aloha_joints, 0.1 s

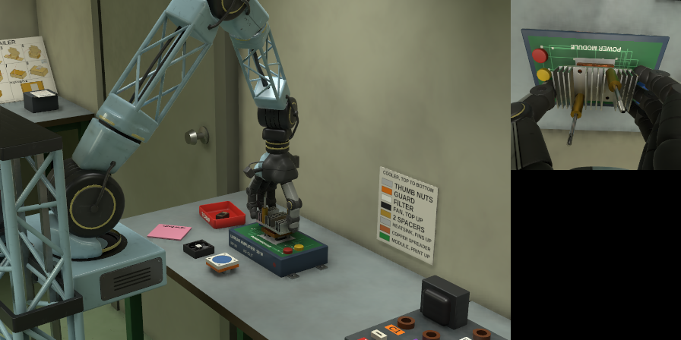R joints 11 33 27 114 -24 38 -56, 645 105 109, 0 0 -100, 6 100 0, 104, tips 0 -66 177, 30 61 179, 0 61 178, -30 61 178. Torso joints 546. Camera -611 -1433 896, 58 75 -32, 79 -61 0
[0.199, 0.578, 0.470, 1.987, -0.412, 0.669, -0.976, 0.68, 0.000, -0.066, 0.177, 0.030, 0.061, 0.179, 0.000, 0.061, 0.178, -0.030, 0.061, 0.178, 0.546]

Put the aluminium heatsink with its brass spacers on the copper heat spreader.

[0.192, 0.588, 0.462, 1.991, -0.420, 0.653, -0.968, 0.58, 0.000, -0.040, 0.176, 0.030, 0.046, 0.179, 0.000, 0.046, 0.178, -0.030, 0.044, 0.178, 0.546]
